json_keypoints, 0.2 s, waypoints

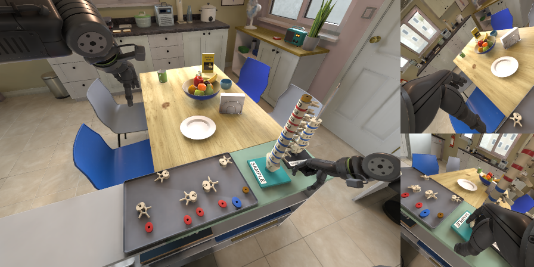R 359 -393 176, -9 29 -95, 96 29 0, 32, tips 12 9 104, 13 70 105, 5 37 63, -9 34 55, -18 33 50. L 555 119 435, 0 0 -100, -100 0 0, 81, tips 13 10 103, 18 -89 104, 3 -90 105, -11 -90 102, -24 -88 86. Base. Head -8 44. Camera 133 -13 664, 71 -10 -70, -14 -99 0
{"right": {"points": [370.2, -427.9, 290.0, 334.4, -400.5, 175.8, 383.8, -385.3, 175.7], "thumb": [12.3, 9.0, 104.4], "index": [13.0, 69.6, 105.1], "middle": [5.5, 36.9, 62.6], "ring": [-8.7, 33.8, 55.3], "little": [-17.6, 33.2, 50.1]}, "left": {"points": [555.4, 118.7, 554.8, 504.9, 118.9, 434.9, 605.5, 118.9, 434.7], "thumb": [12.6, 10.4, 103.3], "index": [17.7, -89.1, 104.2], "middle": [3.4, -89.6, 105.2], "ring": [-10.5, -90.1, 102.1], "little": [-23.7, -87.9, 85.7]}, "base": [0.0, 0.0, 0.000], "head": [-0.139, 0.767]}

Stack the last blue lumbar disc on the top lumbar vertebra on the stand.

{"right": {"points": [384.3, -341.3, 244.8, 343.0, -330.7, 129.7, 383.3, -298.5, 129.8], "thumb": [11.9, 9.2, 104.4], "middle": [5.5, 37.0, 61.9], "ring": [-8.8, 33.8, 55.1], "little": [-17.3, 33.2, 50.3]}, "left": {"points": [555.6, 119.1, 554.7, 505.0, 119.1, 434.8, 605.6, 119.1, 434.6]}, "base": [0.0, -0.1, 0.000], "head": [-0.141, 0.767]}
